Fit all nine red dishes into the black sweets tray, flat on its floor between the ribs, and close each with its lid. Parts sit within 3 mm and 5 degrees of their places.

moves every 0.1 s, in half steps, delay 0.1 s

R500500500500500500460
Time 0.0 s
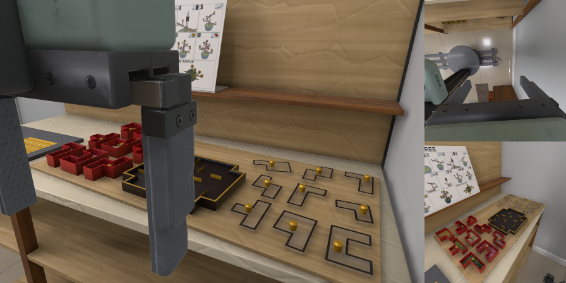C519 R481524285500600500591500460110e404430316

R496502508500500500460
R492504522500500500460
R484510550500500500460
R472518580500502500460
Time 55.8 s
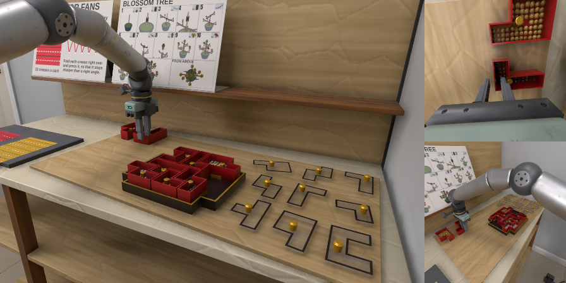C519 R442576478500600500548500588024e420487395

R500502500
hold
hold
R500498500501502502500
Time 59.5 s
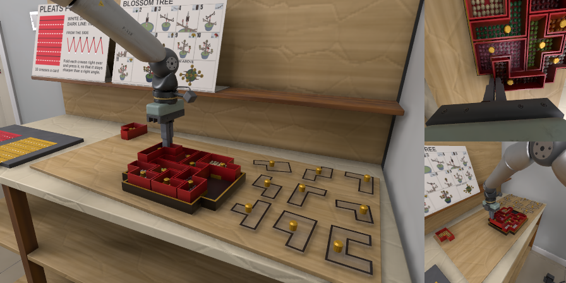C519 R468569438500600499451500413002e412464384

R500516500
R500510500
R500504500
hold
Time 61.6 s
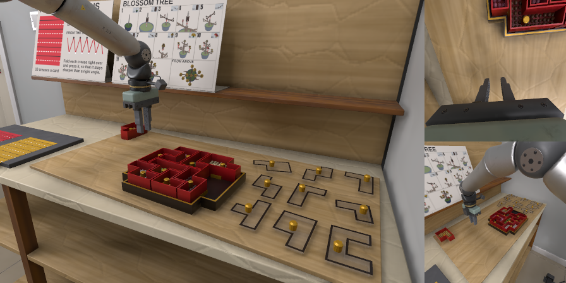C519 R444565464501600502452502412024e401468392

R424508583502500499500
R427512581504500499500
R433512570
R446512557
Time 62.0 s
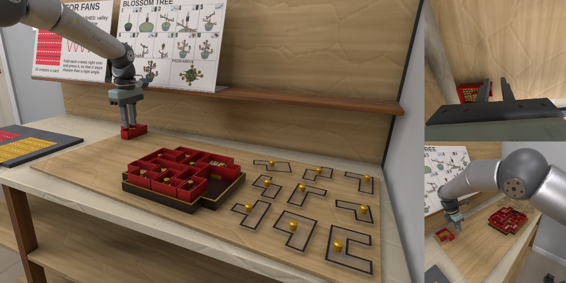C519 R428566482502600503452504412024e394479400

R465508539502500499500
R482506520
hold
hold
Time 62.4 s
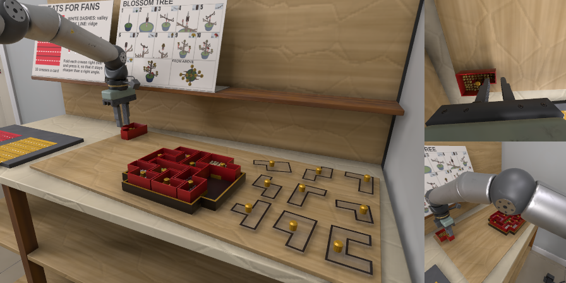C519 R421568489502600504452505412024e391487404

R500500500
hold
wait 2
R500512500501500502500
R500524500
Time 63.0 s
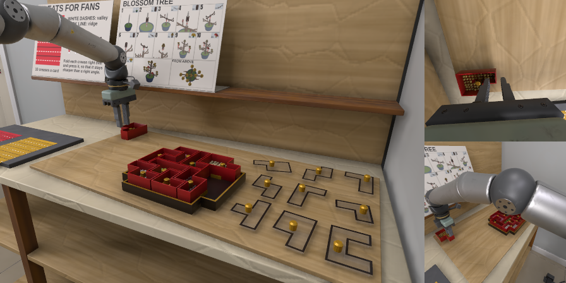C519 R421568489502600504452505412024e391487404

R500532500498500501500
R500530500496500501500
R500526500494500502500
R500516500494500502500
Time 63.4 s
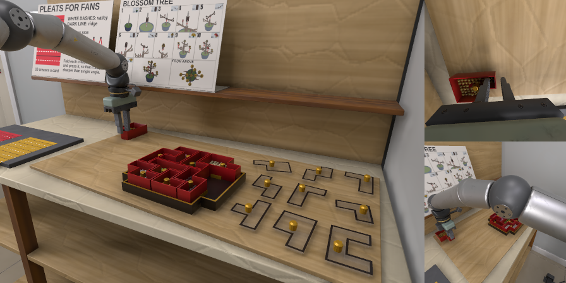C519 R421575489501600502452503412024e392490405

R500508500
R500504500498500501476
hold
hold
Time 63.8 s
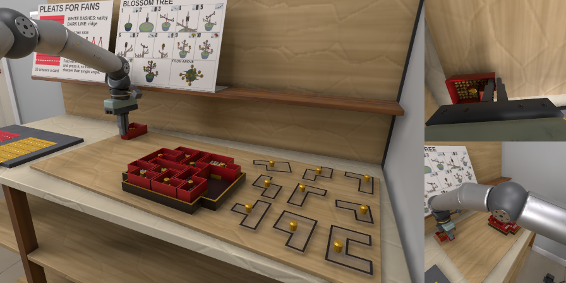C519 R421576490500600500452500412002e393494407

hold
R500500500
R498490494
R497480487
R505480481
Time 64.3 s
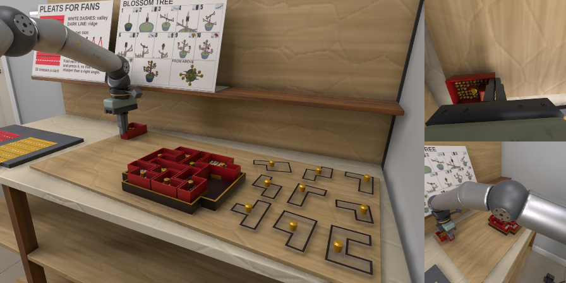C519 R421575489500600500452500412002e393493406

R517486473
R536486452
R552478428
R565470413
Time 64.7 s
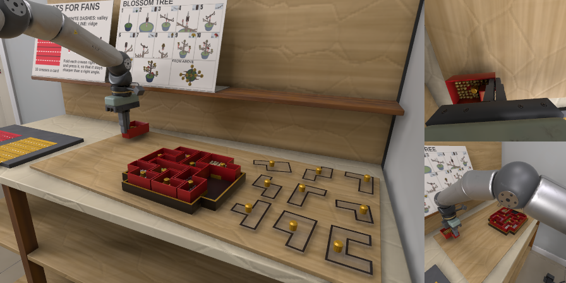C519 R426572480500600500452500412002e393484403

R571466403
R572464399
R574464398
R574470401
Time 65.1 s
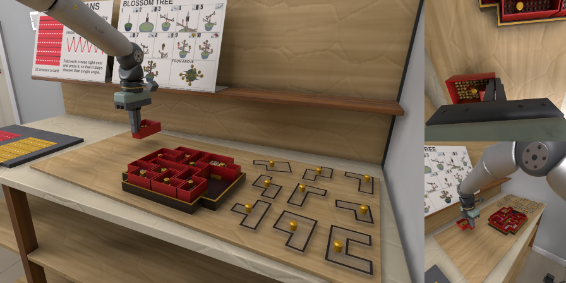C519 R442564459500600501452500412002e398467392

R574476401
R575484399
R575490399500502500500
R574496401
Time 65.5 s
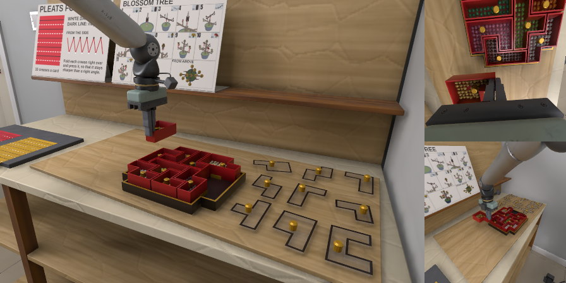C519 R458560437500600500452500412002e404456381

R574498401
R574500401
R574500401
R574500401
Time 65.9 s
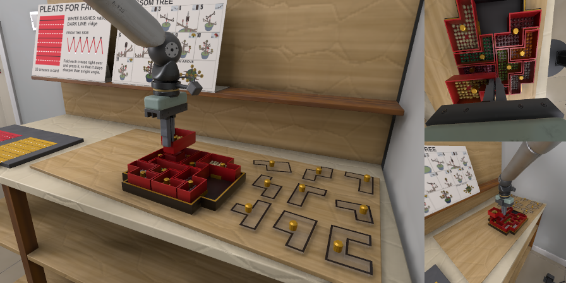C519 R474560414500600500451500413002e412451371

R572500399
R572500402
R569500407
R557508422
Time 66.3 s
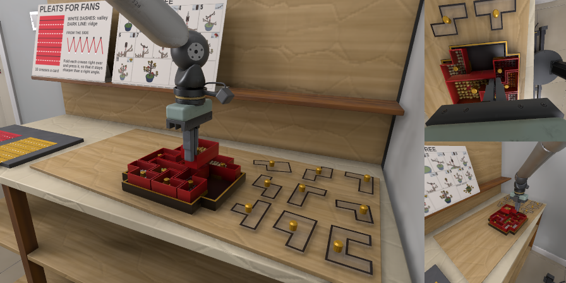C519 R490560393499600500451500413002e421450363

R543514442
R525516467
R510512487
R503506497
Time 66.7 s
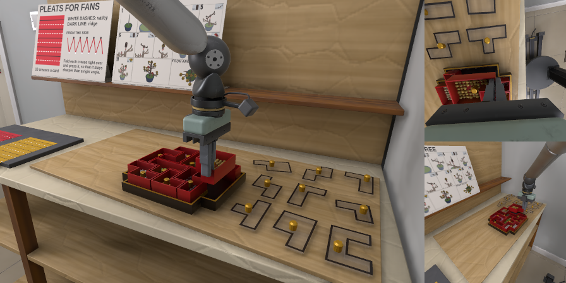C519 R498563382499600500451500413002e428452359

hold
hold
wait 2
R497510500
R497522500500500497500
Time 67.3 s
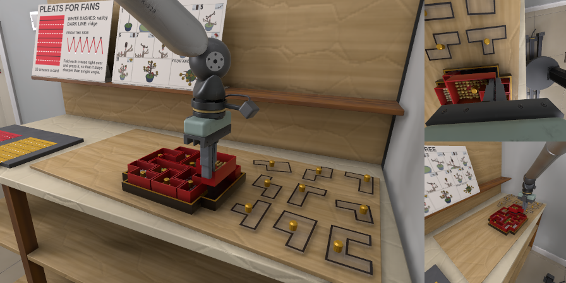C519 R498563382500600500451500413002e428452359

R498530501
R498532501
R500530500
R500522500
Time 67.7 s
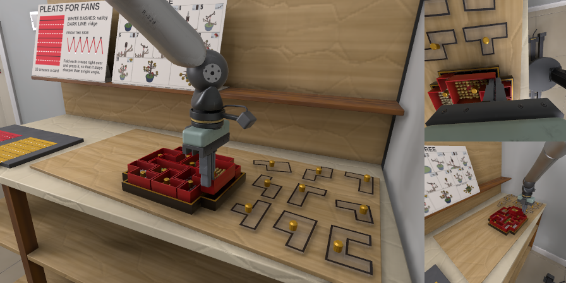C519 R498569382501600500451500413002e430454361

R500514500
R500510500
hold
hold
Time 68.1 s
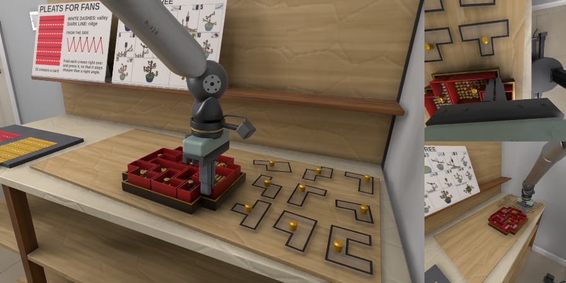C519 R498573382501600500451500413002e431456362

R500500500500500500522
hold
hold
hold
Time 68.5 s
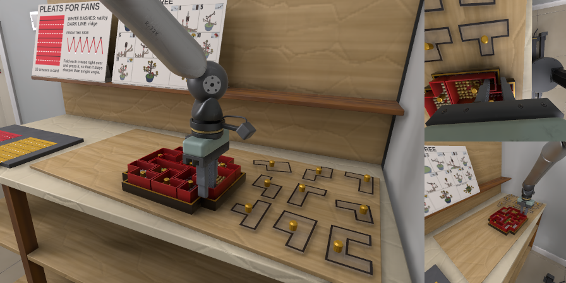C519 R498573382501600500451501413024e431456362

R500498500
R500486500
R500472500
R500454500
R500444500
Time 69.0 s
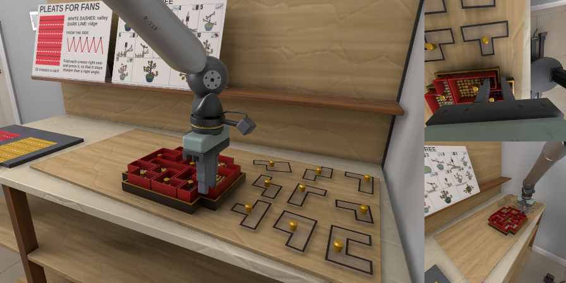C519 R498570382501600500451501413024e430455361

R500448500
R500464500
R499482498
hold
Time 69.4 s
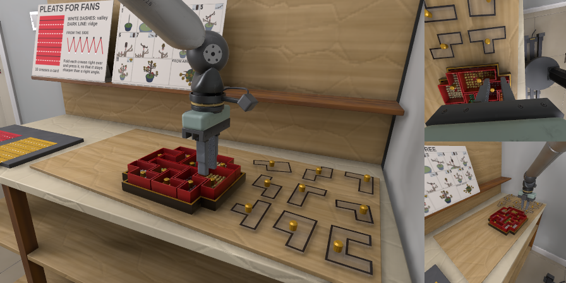C519 R498560382501600500451501413024e426450358

R500500500
hold
B500499500
B500493500
B500481500
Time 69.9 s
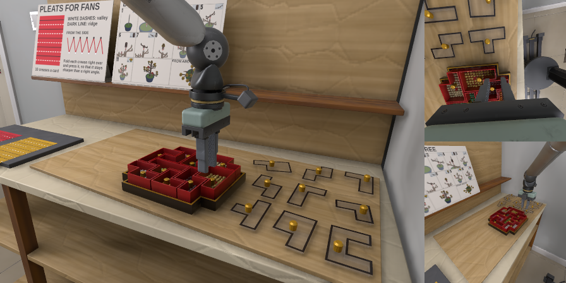C519 R498559382501600500451501413024e426450358

B499468500
B499456499
B499447499
B499441499
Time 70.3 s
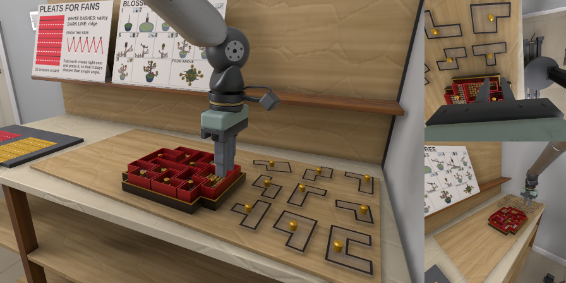C519 R509559376501600500451501413024e438450353

B499438500
B499439500
B499443499
B499450499
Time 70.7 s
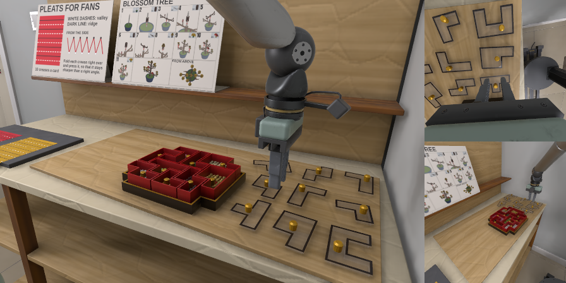C519 R534559365501600500451501413024e462450341

B500459500
B500471500
B499484500
hold
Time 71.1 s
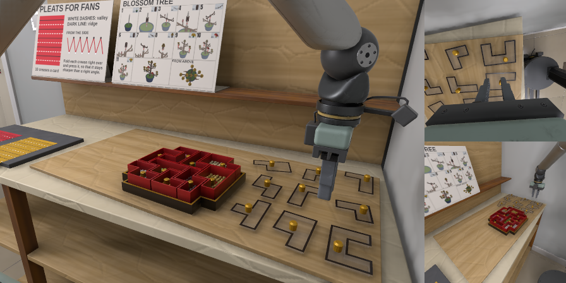C519 R551559357500600500451501413024e479450334

hold
hold
hold
hold
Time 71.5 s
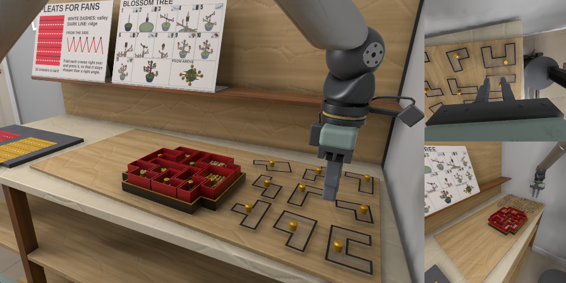C519 R552559356501600500451501413024e480450333

hold
R511504507500498500500
R524510517500496500500
R547518529500494500500
R567526541500490500500
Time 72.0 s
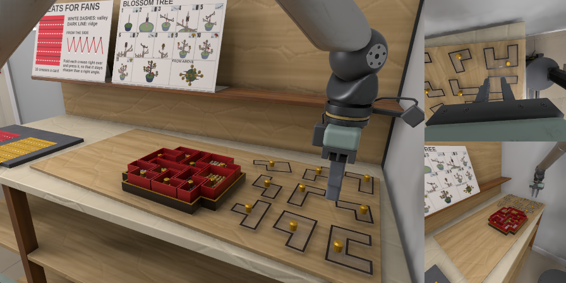C519 R554560358501600500452501412024e482452334

R580534550500488500500
R583536554500490500500
R572534547500490500500
R556530537500492500500
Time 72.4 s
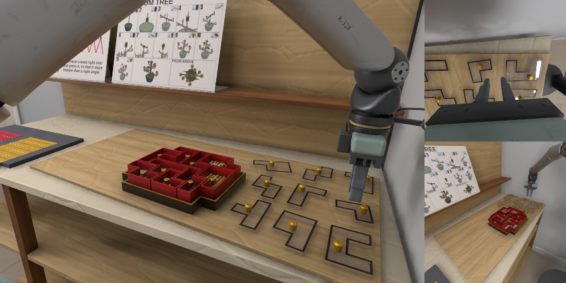C519 R571566368500600500459500409024e495468340

R533522522
R515514509502498499500
hold
hold
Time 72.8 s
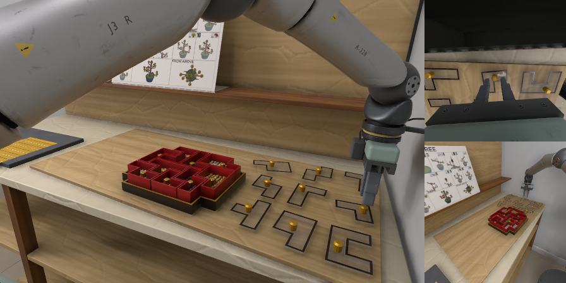C519 R579572373500600500463500407024e501479342

hold
hold
hold
R498510501
R498520501
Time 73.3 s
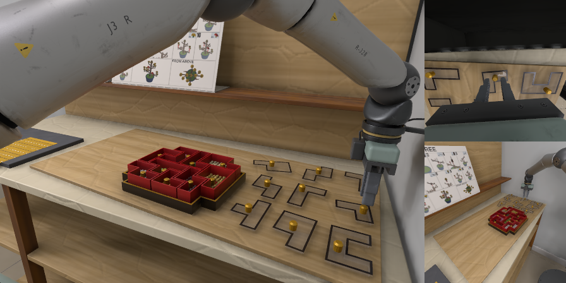C519 R579572373500600500463500407024e501479342

R500526503
R500526500
R500522500
R500514500
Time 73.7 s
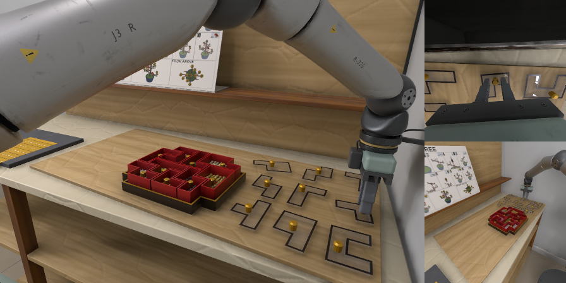C519 R579577374500600500463500407024e502481343

R500506500
R500502500500500500476
hold
hold
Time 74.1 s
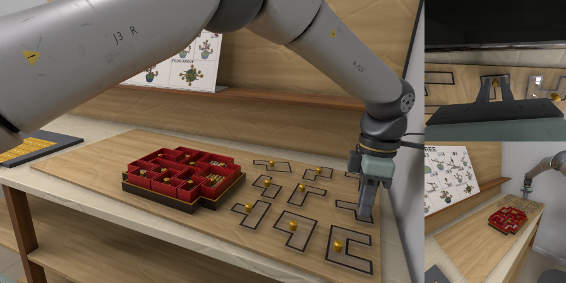C519 R579578374500600500463500407014e503482343

hold
R497500500500498500500
R488488502500486500500
R474472506500470500500
R446446510500448500500
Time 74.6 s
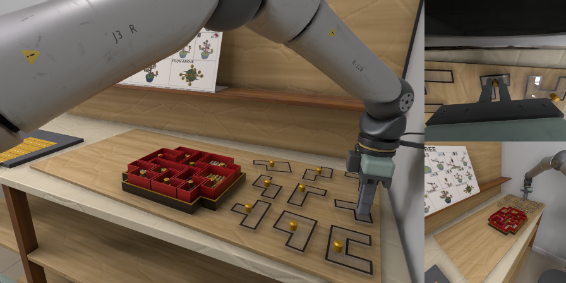C519 R578578374500600500467500406013e502481343

R422432515498428501500
R404432519498418501500
R393448521498416501500
R388470522500414500500
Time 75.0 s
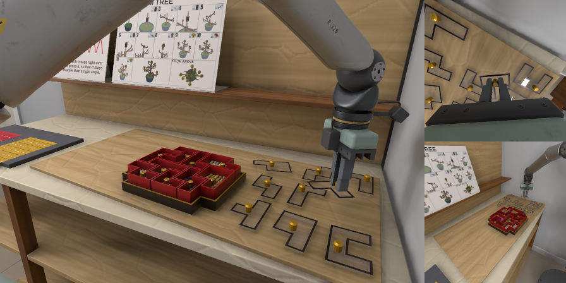C519 R562565377500600500516500401013e491464339

R388488522500414500500
R388498522498414501500
R388500522498414501500
R390500520498414501500
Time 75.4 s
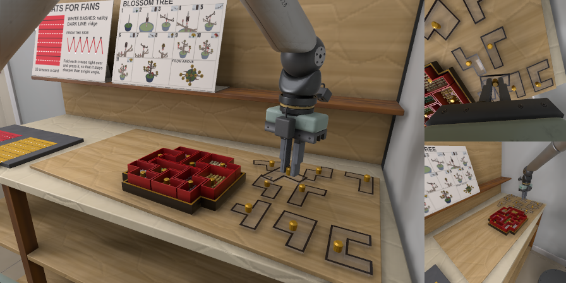C519 R538561382501600500573500432013e479451335

R390500520498414501500
R391502522500414500500
R390504523501414502500
R388506522500414503500
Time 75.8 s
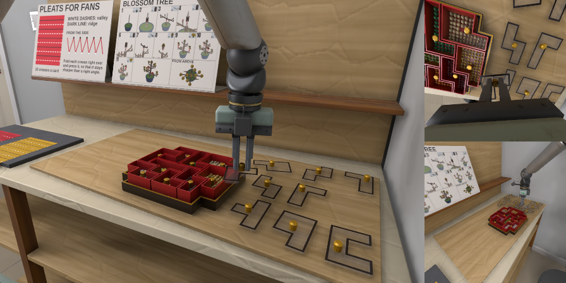C519 R513561386501600500600499492013e471444331

R390508520498416501500
R391510522500416500500
R397510520500416500500
R415508516500424500500
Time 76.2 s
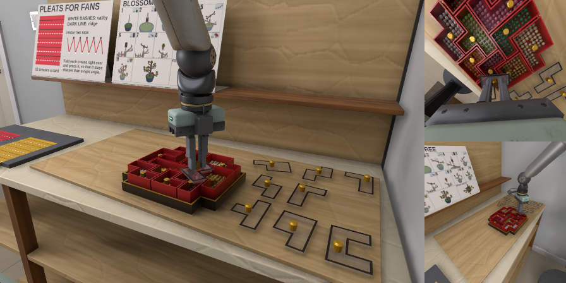C519 R489563391500600500584500554013e465441331

R436506514498438501500
R462504508500460503500
R484504503501482502500
hold
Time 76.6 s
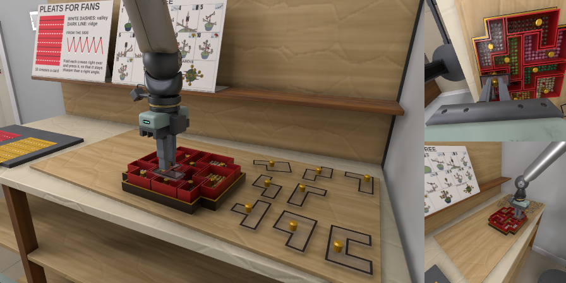C519 R475564394500600499550500586013e463441332

R500500500500500500500
hold
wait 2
R501506502
R500514503
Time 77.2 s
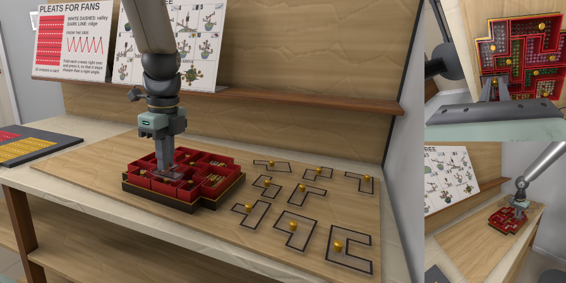C519 R474564394500600500548500588013e463441332

R500516503
R500516500
R500512500
R500508500
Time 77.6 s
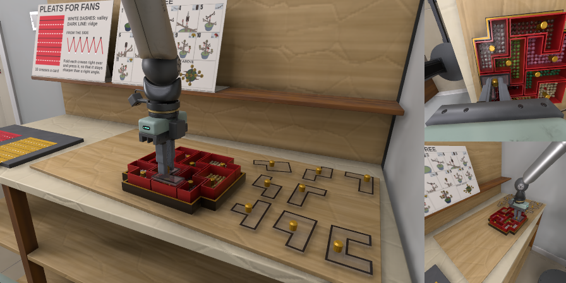C519 R474567394500600500549500587013e464442334

R500504500
hold
hold
R500502500500500500515
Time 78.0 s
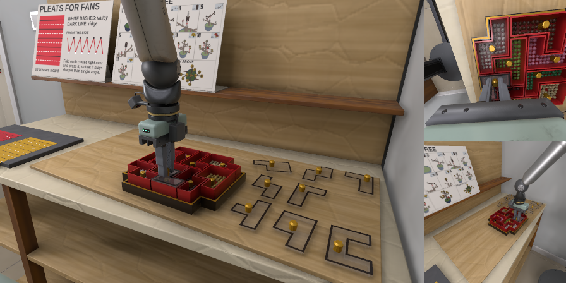C519 R474568394500600500548500587013e464443334

R500502500500500500511
hold
hold
R502494499
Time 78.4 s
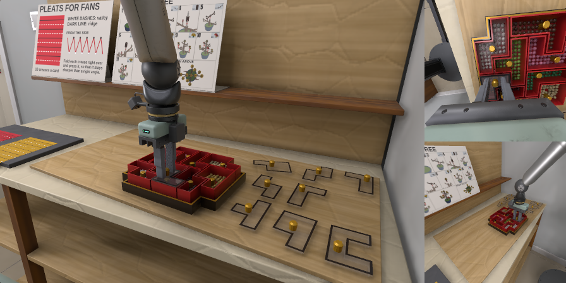C519 R474569394500600500548500588024e464443334

R502482499
R507468496
R516458492
R538464477
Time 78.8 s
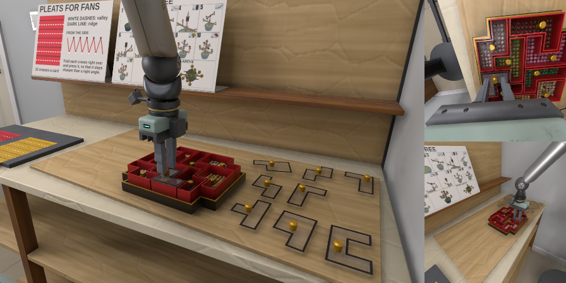C519 R475565394500600500548500587024e464441332

R565480457
R589494445
R601498437
R607500435500498500500
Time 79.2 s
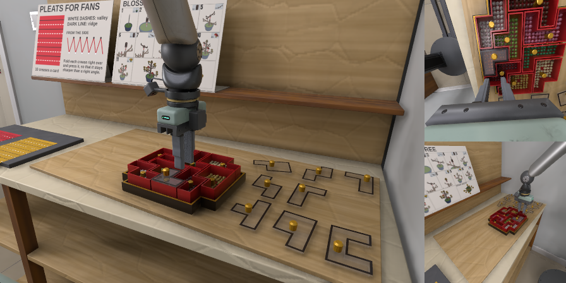C519 R488560386500600500548500588024e466438324

R609500434
R610502433
R609506431
R609512431499498498500
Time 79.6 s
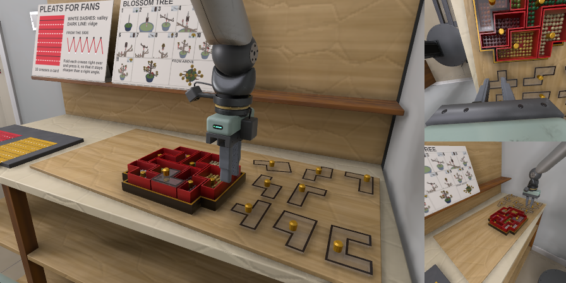C519 R512560371500600501548500588024e474440316

R609520431
R607528435
R606534436
R594534441
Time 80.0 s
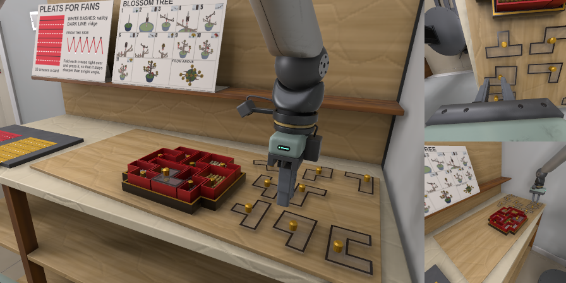C519 R536564356500600500547500588024e486445311

R574530452500498500500
R550522469
R524514485
R507508496
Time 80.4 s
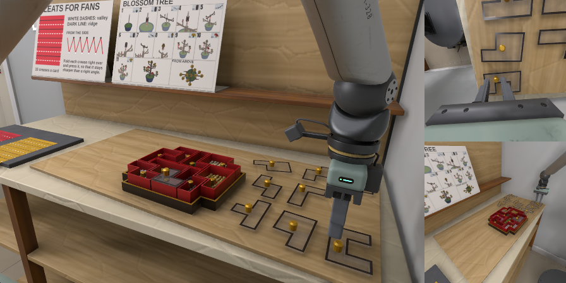C519 R553570346499600500546500589024e497453307

hold
hold
hold
hold
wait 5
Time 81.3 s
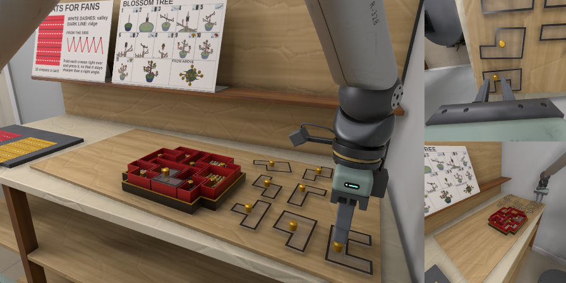C519 R554571345500600500546500589024e497453307

R498510501
R498520501
R500526500
R501526502
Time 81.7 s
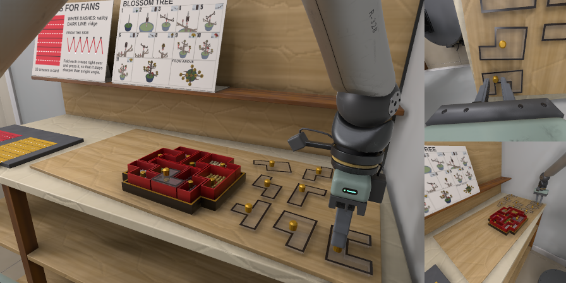C519 R553574345500600500546500589024e498454307

R501520502
R500514500
R500506500
R500504500500500500476
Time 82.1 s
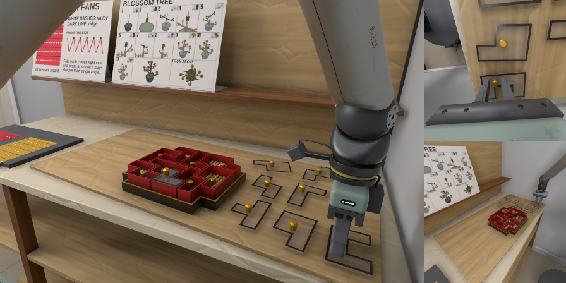C519 R554578346500600500546500589024e500457308

hold
R500500500
hold
R498498501500502500500
R492486509500514500500
